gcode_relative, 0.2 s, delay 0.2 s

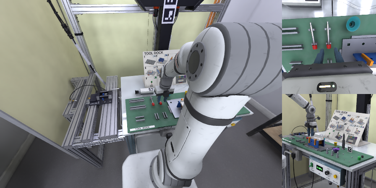R 423 -77 67, 0 0 -100, 4 -100 0, 34. Camera 5 137 562, 71 -12 -69, -16 -99 0

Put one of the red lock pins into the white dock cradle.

G91 G1 X-0.3 Y0.1 Z-0.8 A0.0 B0.0 C-0.3 S33.6
